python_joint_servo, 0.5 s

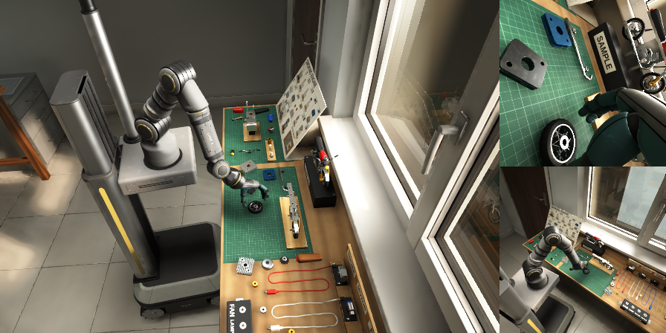R joints 34 29 -13 132 -66 -32 8, 374 -221 37, 7 -26 -96, 97 26 0, 68, tips 13 -1 104, 20 79 105, 5 80 105. Torso joints 527. Base. Camera 249 -1055 998, 10 72 -68, 98 -18 -5
arm.servo_j([0.591, 0.507, -0.219, 2.298, -1.152, -0.565, 0.142])
arm.gripper.move(0.068)
arm.move_thumb(0.013, -0.001, 0.104)
arm.move_index(0.020, 0.079, 0.105)
arm.move_middle(0.005, 0.080, 0.105)
torso.move(0.527)
base.move(0.000, 0.000, 0.000)

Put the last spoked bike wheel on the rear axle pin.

arm.servo_j([0.589, 0.611, -0.221, 2.257, -1.060, -0.606, 0.054])
arm.gripper.move(0.067)
arm.move_thumb(0.013, 0.000, 0.104)
arm.move_index(0.020, 0.080, 0.105)
arm.move_middle(0.005, 0.078, 0.105)
